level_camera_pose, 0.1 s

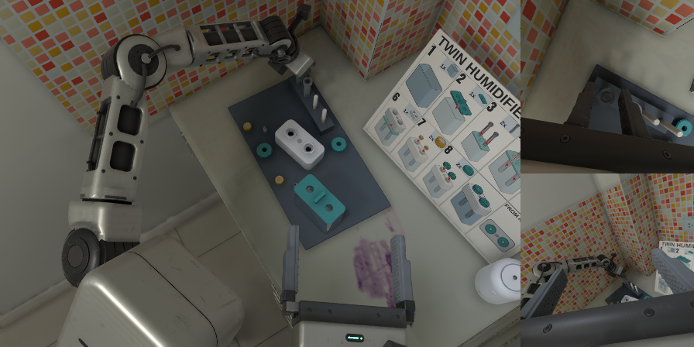R 67 563 119, 5 10 99, 98 17 -7, 110. L 38 1001 625, 28 92 26, 68 0 -74, 31. Base. Camera 1108, -5 94 34, 100 5 0
R517641280505510599598517493110 L509750406528592526568500426031 B500500500

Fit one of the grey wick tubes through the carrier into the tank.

L509750406528592526568500427026
